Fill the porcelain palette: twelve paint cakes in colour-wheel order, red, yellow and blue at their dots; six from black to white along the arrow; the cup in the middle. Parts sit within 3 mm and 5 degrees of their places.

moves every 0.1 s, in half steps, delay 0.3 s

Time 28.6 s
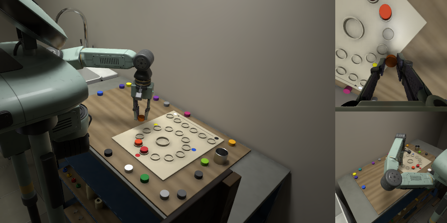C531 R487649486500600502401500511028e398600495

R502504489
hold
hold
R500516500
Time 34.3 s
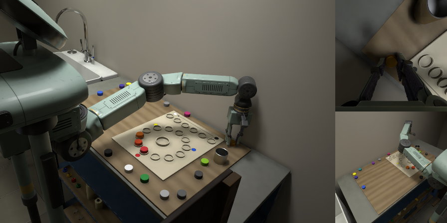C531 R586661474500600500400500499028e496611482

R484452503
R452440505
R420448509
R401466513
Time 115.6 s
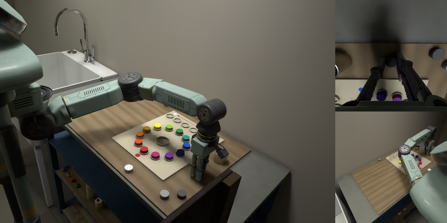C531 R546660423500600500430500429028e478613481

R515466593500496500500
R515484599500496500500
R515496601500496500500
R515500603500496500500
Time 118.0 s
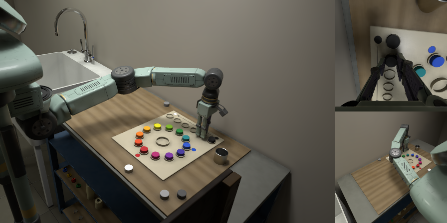C531 R555659483500600500437500423028e467614498

hold
R500500500
hold
hold
hold
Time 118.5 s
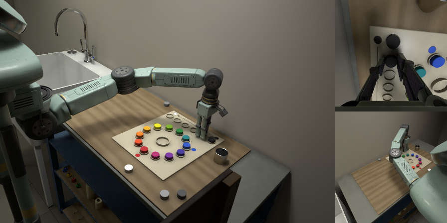C531 R555659483500600500437500423036e467614498

R500474500
R499452494
R488458459500498500500
R477476423500496500504
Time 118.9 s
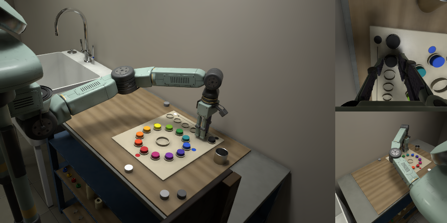C531 R555658483500600500437500423038e467614498

R472490404500496500500
R468496396500494500500
R468500396498494500500e508502490
R470500394498494500500
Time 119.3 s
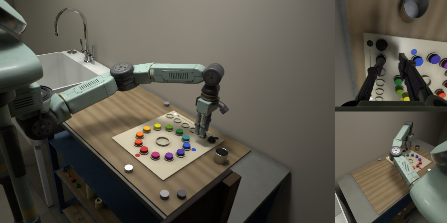C531 R552651472500600500438500421040e467610497

R470500394498494502500
R468500396498494502500
R469500398500494500500
R469500398500494500500
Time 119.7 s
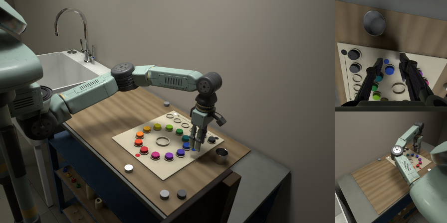C531 R545650449500600500442500419042e468609495

R470500396498494500500
R471502398498494500500
R468506396500494500500
R469510402500494500500
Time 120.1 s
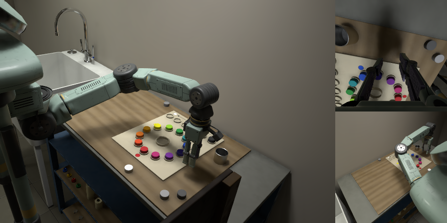C531 R538650426500600500446500416042e472607487

R477514419498494500500
R484514446498496500500
R491510475
R499504492
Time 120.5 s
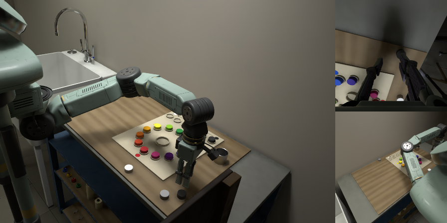C531 R531652404500600500450500414042e477606477

R502500500
hold
hold
hold
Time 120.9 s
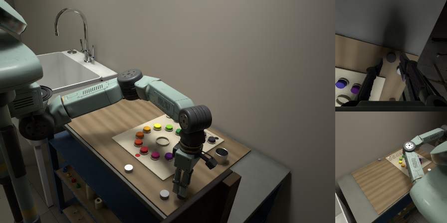C531 R530654399500600500451500413042e479606473

hold
R500500502
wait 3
R498516500
R496530499
R498532500
R500524500500500500480
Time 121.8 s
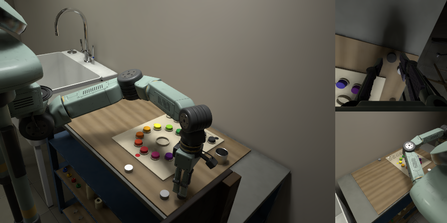C531 R530654399500600500451500413042e479606473

R500516500
R500508500
R500504500
hold
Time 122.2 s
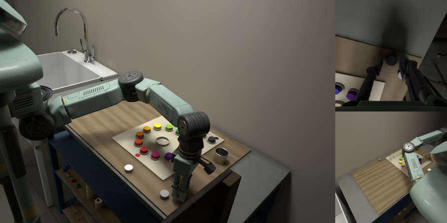C531 R530660399500600500451500413041e479609474

hold
R501478504
R503454514500500500492
R507442539
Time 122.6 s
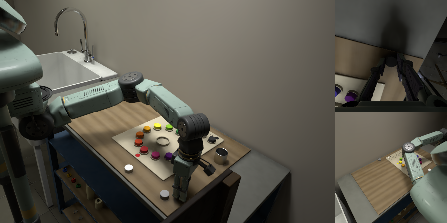C531 R530661399500600500451500413029e479610474

R511450569500502502500
R515466591500504502500
R519484598500506500500
R519496600502506500500
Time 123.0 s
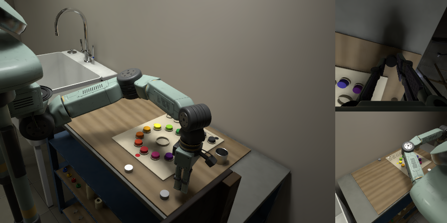C531 R530653403500600500451500413028e478606476

R517498603502506500500
R517500601500506500500
R520500604500506500500
R520500604
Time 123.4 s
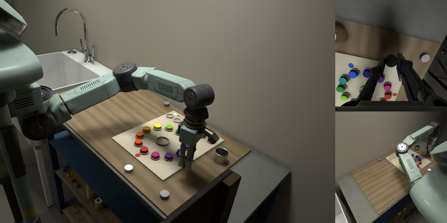C531 R534648424500600500447500415028e472605487

R517500601502504500500
R517502601502506500500
R519502600500506500500
R519500600500506500500
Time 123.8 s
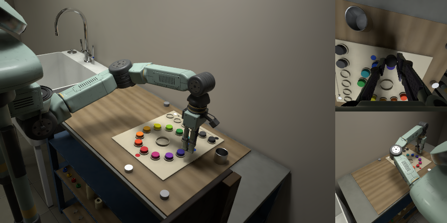C531 R538648446500600499444499417028e466607497

R517500599502506500500
R517506599502504500500
R516512597502504500500
R515516579500504500500
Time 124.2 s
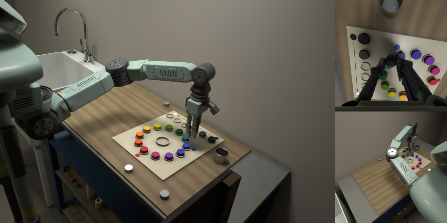C531 R542648469499600499440499420028e461608503

R510514553500504498500
R505508526
R501502508
hold
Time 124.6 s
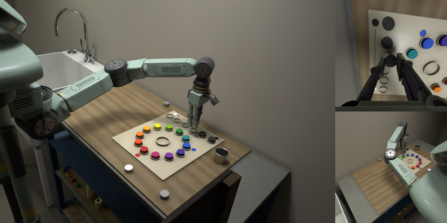C531 R545650489499600499437499422028e459611506

hold
hold
hold
R500500498
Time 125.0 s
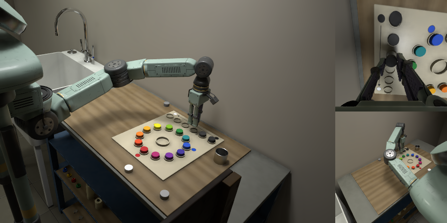C531 R546651492500600500437500423028e459611507

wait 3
R500516500
R500530500
R500532500
R500522498
R500516500
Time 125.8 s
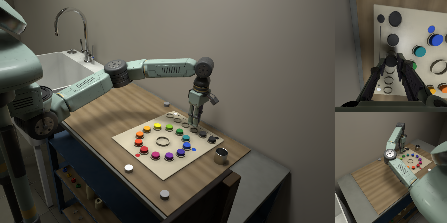C531 R546652492500600500437500423028e459612507

R500510500
R500506500
hold
hold
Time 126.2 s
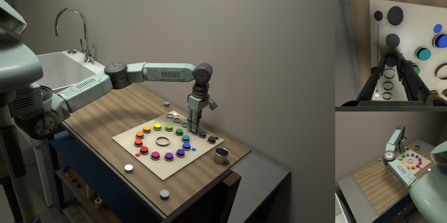C531 R546658492500600500437500423028e458614508

hold
hold
R500502502
hold
hold
R500502502500500500510
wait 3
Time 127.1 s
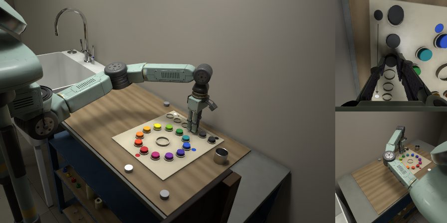C531 R546659492500600500437500423028e458615508

hold
hold
hold
hold
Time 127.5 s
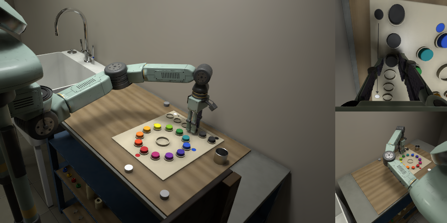C531 R546659492500600500437500423038e458615508

R500474500
R495452505
R478456537502502500500
R460478571500504500504
R450492591
R446498594500504500500e445508545
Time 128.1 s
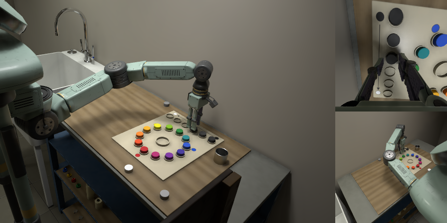C531 R545654492500600500437500423038e458612508

R446500594
R445500598500504502500
R446500594500504502500
R446502592500504500500
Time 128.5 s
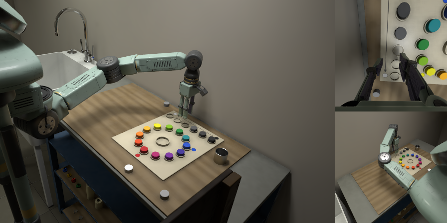C531 R536651510500600500435500424042e448612516

R445506596500504500500
R450512589500504500500
R459516573
R472514548502504500500
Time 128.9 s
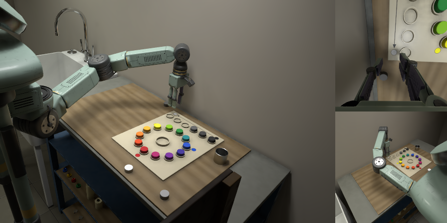C531 R523651531500600500432500426042e436613523

R487508527
hold
R500500500500500502500
hold
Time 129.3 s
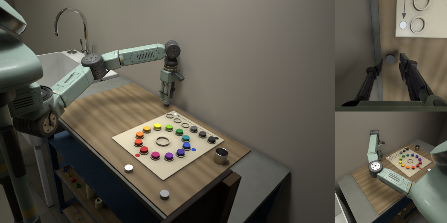C531 R514654547500600500430500428042e429614527

hold
R504516497
R504532497
R504534497
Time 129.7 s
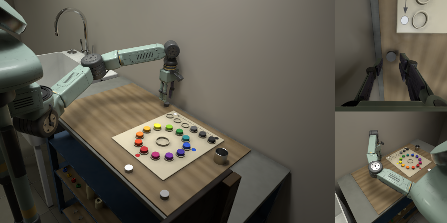C531 R514654548500600500430500429042e429614527

R500522500500500500480
R500514500
R500510500
hold
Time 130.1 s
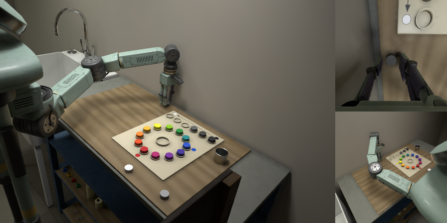C531 R515659547499600500430500429042e429617527

hold
hold
hold
R500500500500500500492
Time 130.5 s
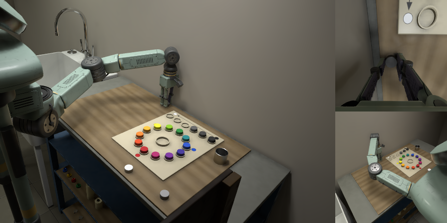C531 R515661547500600500430500429029e428618528

hold
hold
R501476496
R506452487
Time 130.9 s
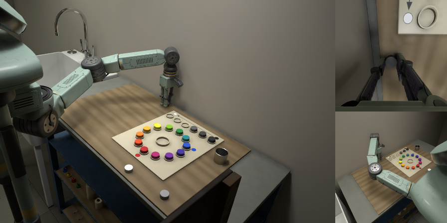C531 R515661547500600500430500429028e428618528

R521444459
R534450431
R543468413
R545484406
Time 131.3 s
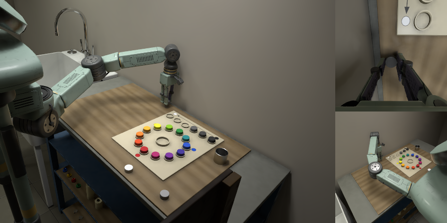C531 R515656546500600500430500429028e429615527

R547496404
R547500402
R545506404
R544512408
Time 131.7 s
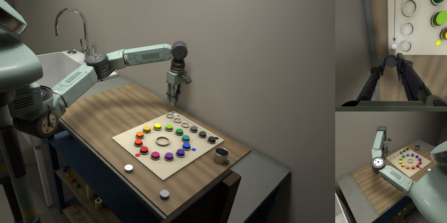C531 R523649529499600501430500429028e436611522

R537516426
R525514449
R511508473
hold
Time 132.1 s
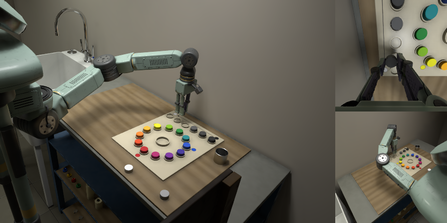C531 R533650508499600501430500429028e446611517

hold
hold
R502516500
R502530500
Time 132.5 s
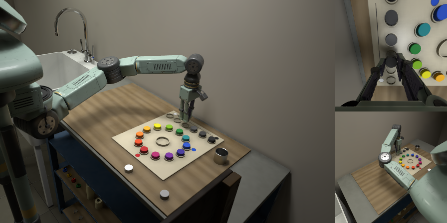C531 R537652501500600500430500429028e450611514

R500530500
R500522500
R500516500
R500512500
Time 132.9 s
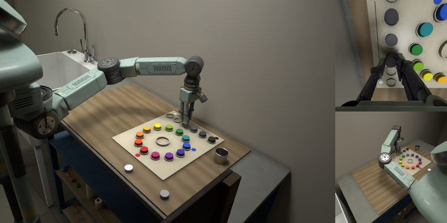C531 R537655501500600500430500429028e450613515

hold
R500502500
hold
hold
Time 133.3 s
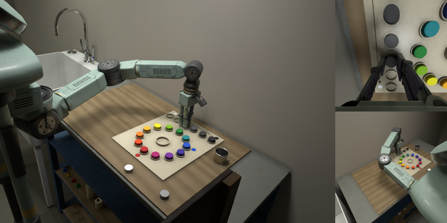C531 R537659501500600500430500429028e450615516

R500502500500500500510
hold
hold
R500500502
hold
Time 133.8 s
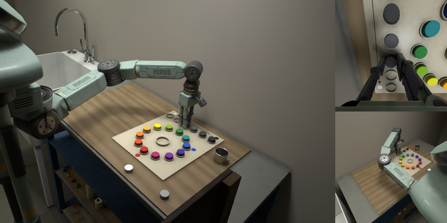C531 R537659500500600500430500429032e450615516

hold
hold
R500476500
R499454494
R493456463
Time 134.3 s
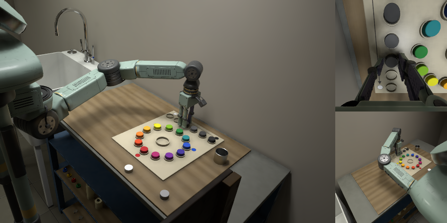C531 R537659501500600500430500429038e449615516

R486472427500500500504e503490493
R483486408
R479496400
R479500400
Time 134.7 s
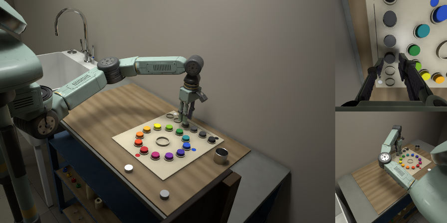C531 R536652497500600500430500429038e450611514

R479500400
R479500400
R478500396498500500500
R479500398
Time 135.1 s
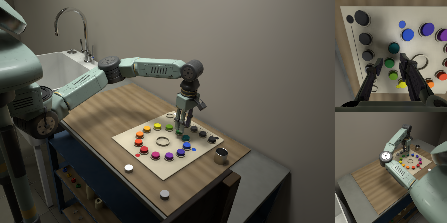C531 R532651476500600501430501429042e452610512

R479500400
R481500398
R481500400
R479500400
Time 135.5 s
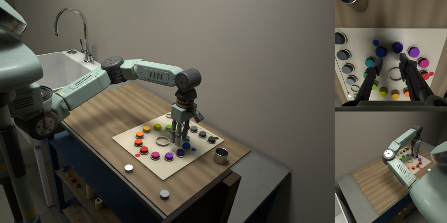C531 R528651454500600501430501429042e457608507

R479500400
R479500400
R479500398
R480506402
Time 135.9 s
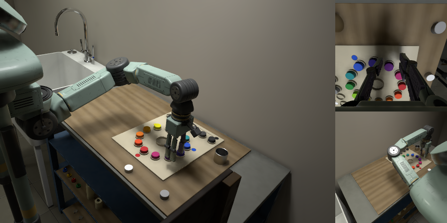C531 R523651432500600500430500429042e464606499

R482512406
R485514421
R490514445
R495508472
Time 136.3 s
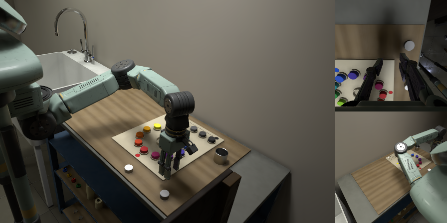C531 R519651410500600500430500429042e471603486

hold
hold
hold
R498516500
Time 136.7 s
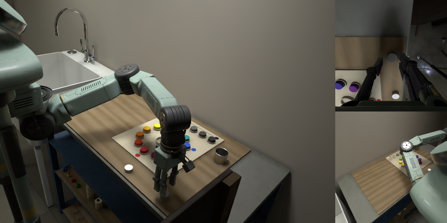C531 R516654397500600500430500429042e476603478

R496532499e505522507
R498532500
R500522500500500500480
R498514500
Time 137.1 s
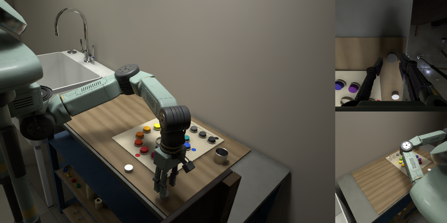C531 R516655397500600500430500429042e476604478

R498510500
hold
hold
R501478506
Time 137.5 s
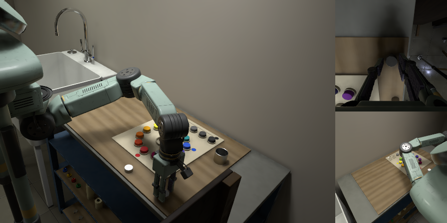C531 R516661397500600500430500429035e477607479

R503454516500500500491
R506442544
R508448576
R510468598
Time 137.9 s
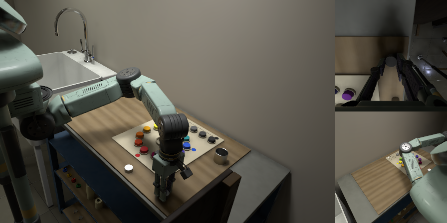C531 R516659398500600500430500429028e476607479

R511486604
R512496608
R512500608
R512500610
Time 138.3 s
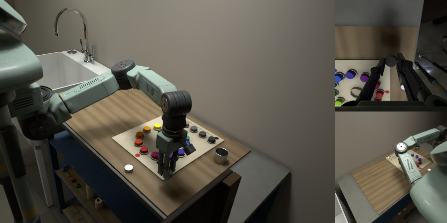C531 R517649413500600500430500429028e470603489

R513500612
R513500612
R512500606
R512500606
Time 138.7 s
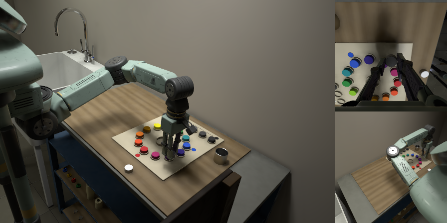C531 R520648436500600500430500429028e460605502

R512500610
R512502610
R512502608
R512500608
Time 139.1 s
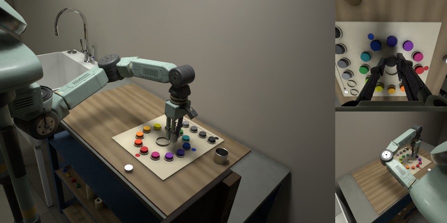C531 R522648460500600500430500429028e451608512

R512500608
R512506610e482498512
R513512601e481490508
R509514582
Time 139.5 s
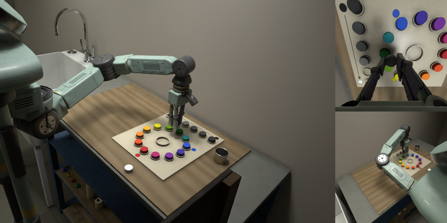C531 R525648484500600499430499429028e444610518

R507514558
R503510528
hold
hold
